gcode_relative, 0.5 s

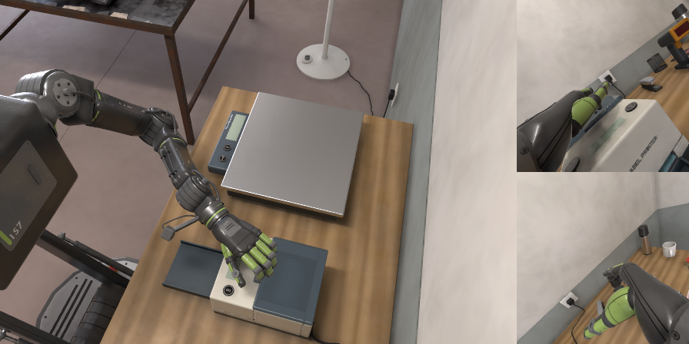R 463 -271 415, 73 48 -49, 53 -85 -5, 96, tips 15 -12 123, 21 106 124, 4 106 125, -13 107 122, -28 104 102. L 528 62 100, 56 -31 -77, -68 36 -64, 0, tips 64 -96 80, 23 -80 105, 5 -83 111, -13 -78 106, -31 -68 91. Camera 643 -291 1003, -17 56 -81, 96 28 -1

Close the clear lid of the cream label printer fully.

T1 G91 G1 X-0.1 Y0.5 Z0.2
T2 G91 G1 X-23.4 Y41.0 Z90.6 A-1.6 B-3.1 C-0.1 S0.0
T2 M100 (middle) -0.3 -2.2 0.0
T2 M100 (ring) -0.3 -1.4 0.1
